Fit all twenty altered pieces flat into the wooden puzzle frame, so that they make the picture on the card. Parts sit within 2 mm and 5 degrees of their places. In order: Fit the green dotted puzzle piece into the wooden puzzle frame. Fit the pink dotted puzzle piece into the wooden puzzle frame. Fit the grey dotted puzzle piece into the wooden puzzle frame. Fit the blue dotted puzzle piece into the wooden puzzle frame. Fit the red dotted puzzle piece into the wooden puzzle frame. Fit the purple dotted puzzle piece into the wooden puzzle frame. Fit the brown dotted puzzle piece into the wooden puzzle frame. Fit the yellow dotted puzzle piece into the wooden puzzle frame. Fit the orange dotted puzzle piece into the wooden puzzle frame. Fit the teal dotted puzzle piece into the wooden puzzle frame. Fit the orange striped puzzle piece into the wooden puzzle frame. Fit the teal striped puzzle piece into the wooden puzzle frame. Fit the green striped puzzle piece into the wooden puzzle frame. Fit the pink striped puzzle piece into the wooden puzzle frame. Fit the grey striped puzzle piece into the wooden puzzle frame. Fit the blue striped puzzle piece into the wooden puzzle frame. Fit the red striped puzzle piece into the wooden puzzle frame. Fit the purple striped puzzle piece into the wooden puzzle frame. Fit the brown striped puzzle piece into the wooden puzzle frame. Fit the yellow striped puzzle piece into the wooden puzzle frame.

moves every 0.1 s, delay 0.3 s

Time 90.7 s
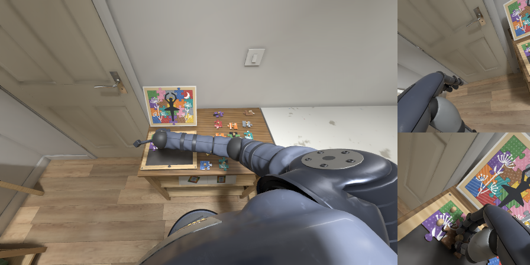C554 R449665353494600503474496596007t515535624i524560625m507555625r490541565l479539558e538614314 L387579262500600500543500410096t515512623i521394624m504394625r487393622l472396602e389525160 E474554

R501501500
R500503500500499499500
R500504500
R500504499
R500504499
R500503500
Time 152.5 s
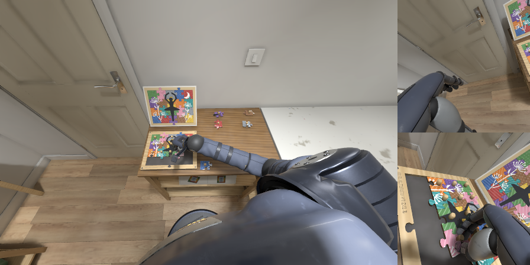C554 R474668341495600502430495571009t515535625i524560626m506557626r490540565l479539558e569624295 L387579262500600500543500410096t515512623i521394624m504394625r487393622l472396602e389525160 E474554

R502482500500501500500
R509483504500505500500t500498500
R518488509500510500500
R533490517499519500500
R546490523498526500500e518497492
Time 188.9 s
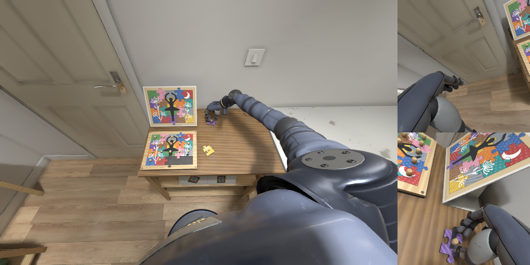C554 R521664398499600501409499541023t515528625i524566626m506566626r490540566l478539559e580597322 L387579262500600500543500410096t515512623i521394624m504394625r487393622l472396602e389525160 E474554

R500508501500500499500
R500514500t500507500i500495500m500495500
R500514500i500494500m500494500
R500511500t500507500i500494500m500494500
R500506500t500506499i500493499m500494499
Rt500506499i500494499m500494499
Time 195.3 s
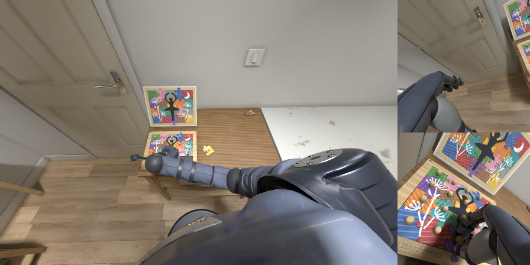C554 R461666328500600500517500598019t515530624i524564625m506564625r490540565l479539559e536628289 L387579262500600500543500410096t515512623i521394624m504394625r487393622l472396602e389525160 E474554

R543491530e537497516
R549491535500501500500e542495515
R550493536e543493512
R550495536500501500500e543490511
R550498535e542489509
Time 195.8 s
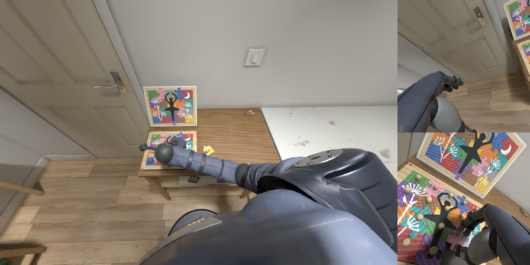C554 R473659337500600500518500598021t515529624i524565625m506565625r490540566l479539559e546627294 L387579262500600500543500410096t515512623i521394624m504394625r487393622l472396602e389525160 E474554

R550499536500501500500e541487507
R551499536e539485506
R551500536500501500500e537483505
R550500536e534482505
R550500536501501500500e531482504
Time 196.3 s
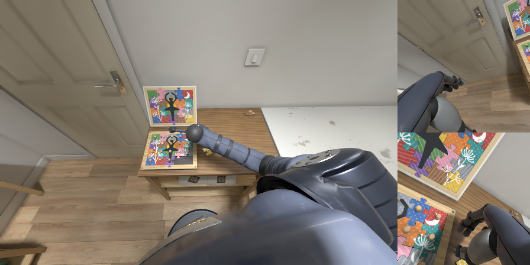C554 R500657356499600500520500598021t515529624i524565625m506565625r490540566l479539559e569622299 L387579262500600500543500410096t515512623i521394624m504394625r487393622l472396602e389525160 E474554

R550501535e529481504
R550501535500501500500
R551500536
R551500536500501499500
R550501536
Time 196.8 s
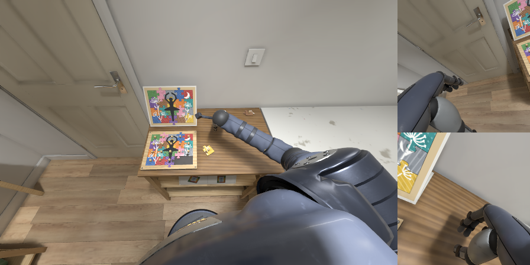C554 R528657376499600500521500598021t515529624i524565625m506565625r490540566l479539559e587612301 L387579262500600500543500410096t515512623i521394624m504394625r487393622l472396602e389525160 E474554

R550502536501501500500
R550502536
R550504535500501500500
R550506535500501500500
R549509535
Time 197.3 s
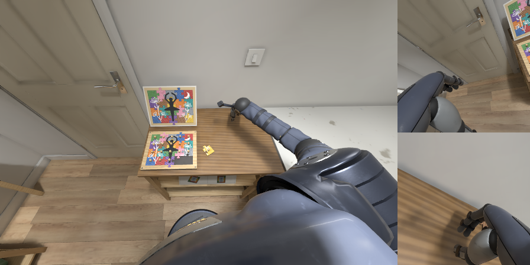C554 R555658395500600500523500597021t515529624i524565625m506565625r490540566l479539559e596603304 L387579262500600500543500410096t515512623i521394624m504394625r487393622l472396602e389525160 E474554

R545511533501501500500
R534510524
R521508515500501499500
R510504507
hold
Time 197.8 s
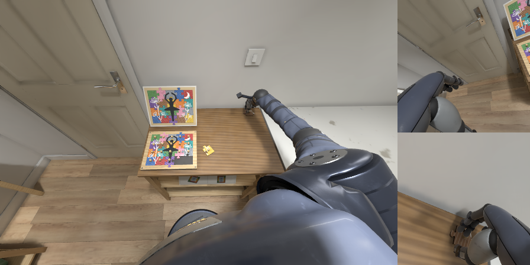C554 R582662414499600500524501597021t515529624i524565625m506565625r490540566l479539559e592598313 L387579262500600500543500410096t515512623i521394624m504394625r487393622l472396602e389525160 E474554

hold
hold
R499508500
R499515500t500505500i500496500m500497500
R500515500t500506500i500495500m500496500
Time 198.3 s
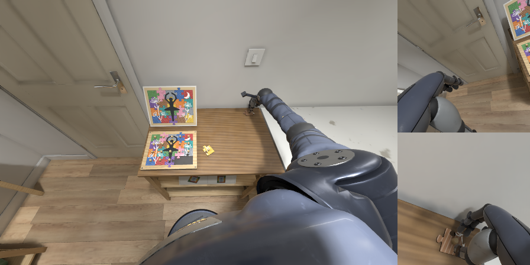C554 R588664418500600500525500597021t515529624i524565625m506565625r490540566l479539559e589597317 L387579262500600500543500410096t515512623i521394624m504394625r487393622l472396602e389525160 E474554

R501511500i500495500m500496500
R500506500t500505500i500495500m500496500
Rt500504500i500495500m500496500
Rt500505500i500495500m500496500
Rt500499500m500501500
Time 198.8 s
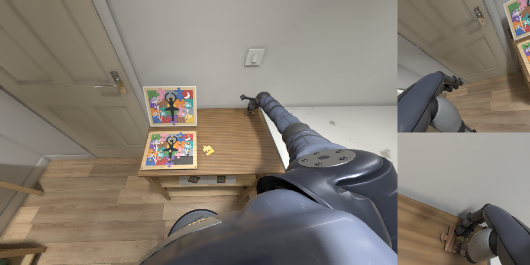C554 R588669418500600499525501597012t515534624i524560625m506561625r490540566l479539559e586599317 L387579262500600500543500410096t515512623i521394624m504394625r487393622l472396602e389525159 E474554

Rt500502499i500500499m500500499
R500499500r500500499l500500499
R500494500i500501500
R500488500m500499500
R500480500
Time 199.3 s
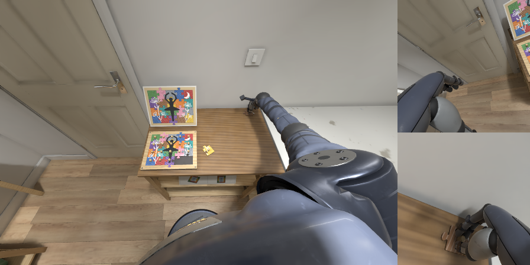C554 R588670418500600500525500597007t515535625i524556626m506560625r490540566l479539559e585599318 L387579262500600500543500410096t515512623i521394624m504394625r487393622l472396602e389525160 E474554

R500477499i499499500e515491496
R501484499
R500494500
hold
hold
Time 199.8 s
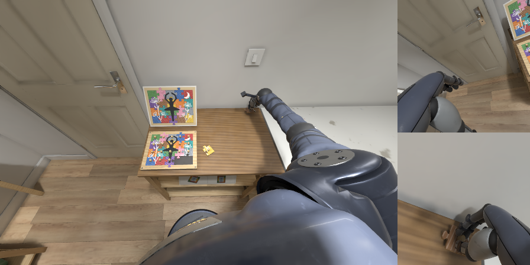C554 R588662418500600500525500597007t515536624i524557626m506560625r490540565l479539558e590596316 L387579262500600500543500410096t515512623i521394624m504394625r487393622l472396602e389525160 E474554

R493499495
R485497487501499500500
R473495477
R463495470500499500500
R456496466
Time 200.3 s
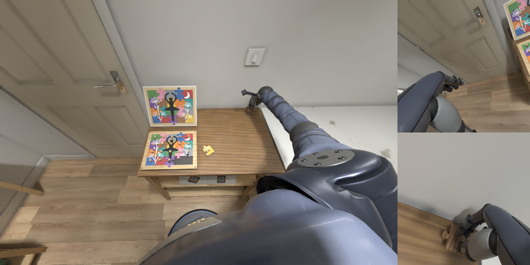C554 R587660417500600500525500597007t515536624i523557626m506560625r490540565l479539558e592596315 L387579262500600500543500410096t515512623i521394624m504394625r487393622l472396602e389525159 E474554

R454497464500499501500
R454497464500498501500
R454498464
R454500463500498500500
R454500463
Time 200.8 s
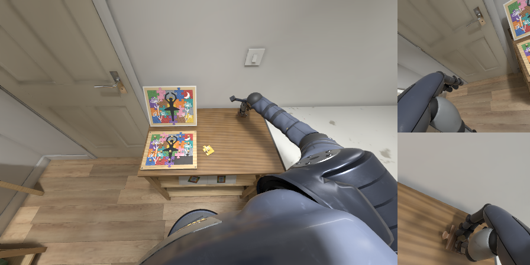C554 R567658402500600501523499597007t515536624i523557626m506560625r490540565l479539558e598600306 L387579262500600500543500410096t515512623i521394624m504394625r487393622l472396602e389525160 E474554

R454500464e490513494
R454500465500498500500
R455500465
R455500464
R454500464500499501500
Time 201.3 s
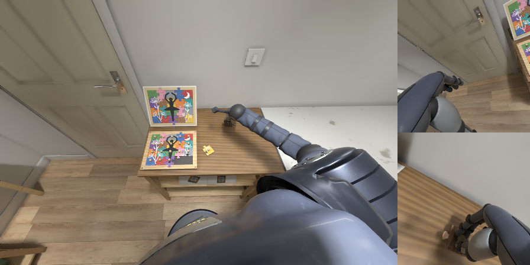C554 R542657382500600502521498598007t515536624i523557626m506560625r490540565l479539558e595607300 L387579262500600500543500410096t515512623i521394624m504394625r487393622l472396602e389525160 E474554

R454500464500498500500
R455500464500498500500e472517496
R455500464500498500500e470516496
R455501464e467516494
R454502464500499500500e464516492
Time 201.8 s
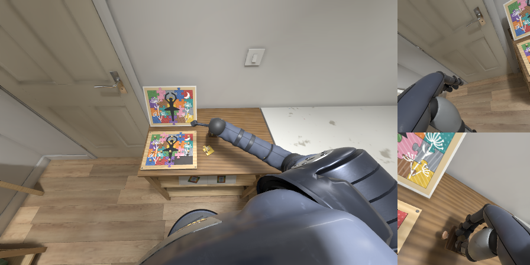C554 R517657363500600503518497598007t515536624i523557626m506560625r490540565l479539558e583617296 L387579262500600500543500410096t515512623i521394624m504394625r487393622l472396602e389525160 E474554

R454502464e463514491
R455503464500498500500
R456504465
R459505467500499500500
R468507475500499500500
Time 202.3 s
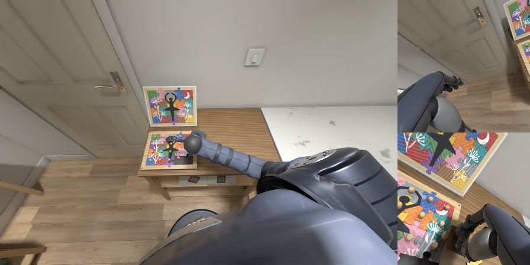C554 R492658343499600503516497599007t515536624i523557626m506560625r490540565l479539558e565626293 L387579262500600500543500410096t515512623i521394624m504394625r487393622l472396602e389525160 E474554

R480508484500499501500
R491510493
R498512498e501501500
R501510500500500500500
R500506501
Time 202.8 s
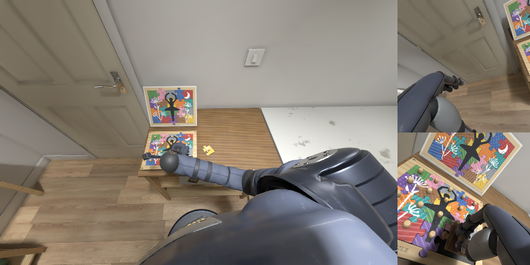C554 R474661329499600504513496599007t515536624i523557626m506560625r490540565l479539558e549630287 L387579262500600500543500410096t515512623i521394624m504394625r487393622l472396602e389525160 E474554

R500503500
hold
hold
hold
hold
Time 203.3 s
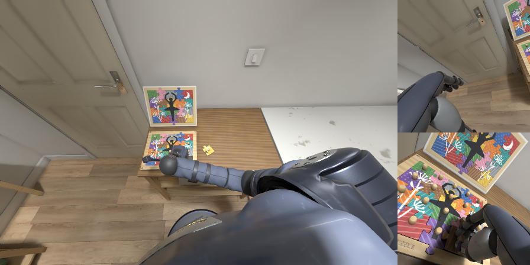C554 R473665328499600504513496599007t515536624i523557626m506560625r490540565l479539558e549630286 L387579262500600500543500410096t515512623i521394624m504394625r487393622l472396602e389525160 E474554

R501502500501500500500
R501503500501500499500
R501504500
R500504500
R500504500
R500503500
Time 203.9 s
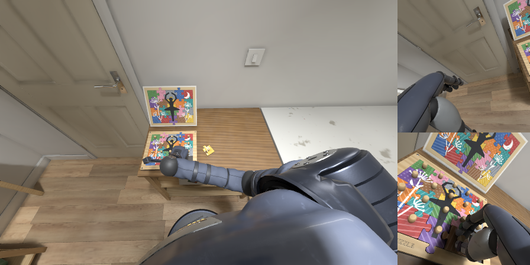C554 R473666328500600505513495599007t515536624i523557626m506560625r490540565l479539558e549630286 L387579262500600500543500410096t515512623i521394624m504394625r487393622l472396602e389525160 E474554

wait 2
Rt500501500
R500499501m500499500
Rt500499500i500501500m500501500
Rt500498500i500503500m500503500
Rt500496500i500504500m500504500
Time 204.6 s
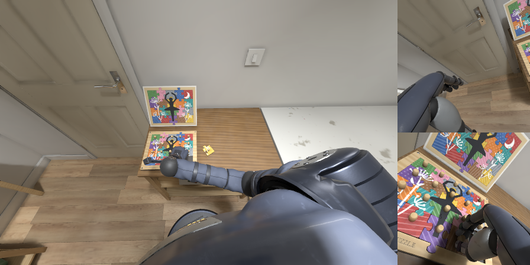C554 R473668328500600505513495599007t515536624i523557626m506560625r490540565l479539558e549630286 L387579262500600500543500410096t515512623i521394624m504394625r487393622l472396602e389525160 E474554

R500498500t500495500i500505500m500505500
R500490499t500494500i500506500r500500501l500500501
R501481500501499500500m500501500
R508480503500496500500
R518485507499493500500
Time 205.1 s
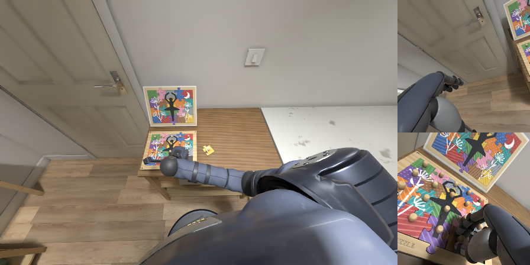C554 R473667328500600505513495599015t515532625i523561626m506564625r490540565l479539558e549630286 L387579262500600500543500410096t515512623i521394624m504394625r487393622l472396602e389525160 E474554

R532490513499488499500e542490515
R544492519499483499500
R551496521498480499500
R553500521498479499500
R551505521498479500500
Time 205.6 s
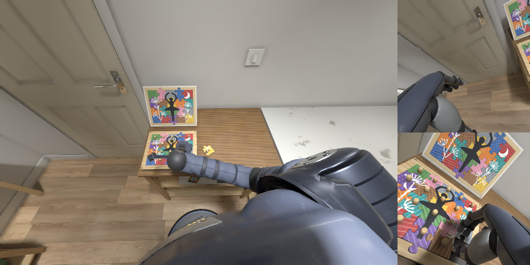C554 R481659331500600504502496600022t515528625i523566626m506565625r490540566l479539559e559628290 L387579262500600500543500410096t515512623i521394624m504394625r487393622l472396602e390525160 E474554

R547509520498480500500e561454511
R536512515498485500500
R524512510499491501500
R511509504
R503503501500499500500
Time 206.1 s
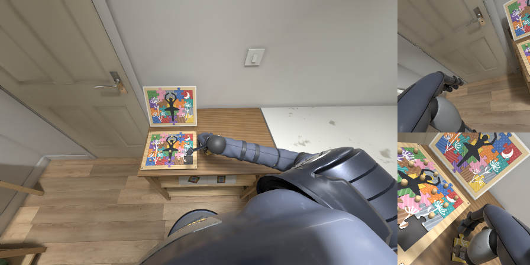C554 R508660342500600501465499593022t515528625i523566626m506565625r490540566l479539559e595610297 L387579262500600500543500410096t515512623i521394624m504394625r487393622l472396602e389525160 E474554

hold
hold
R500508500
R500514500t500506500i500494500m500496500
R500515499m500495500
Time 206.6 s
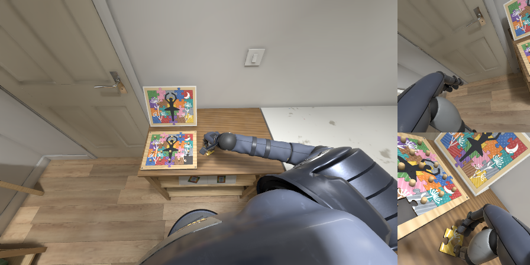C554 R514664345500600500457500590022t515528625i523566626m506565625r490540566l479539559e601603297 L387579262500600500543500410096t515512623i521394624m504394625r487393622l472396602e389525160 E474554

R500511499t500506500i500493500m500495500
R500506500t500505500i500493500m500495500
Rt500505500i500493500m500495500
Rt500501500i500493499m500494500
Rt500502499i500498499m500499499
